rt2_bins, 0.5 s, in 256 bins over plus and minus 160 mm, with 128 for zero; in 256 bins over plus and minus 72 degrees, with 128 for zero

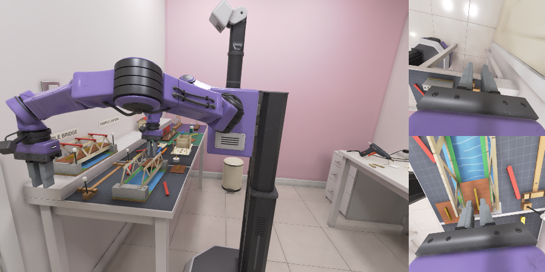R 429 -38 103, -1 10 -100, 100 5 0, 17. L 560 420 162, 0 0 -100, 100 5 0, 21. Base. Camera 47 855 449, 13 -96 -25, -99 -14 5

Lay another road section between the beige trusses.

0 75 101 152 124 128 129 209 128 128 128 128 128 128 198 128 128 128
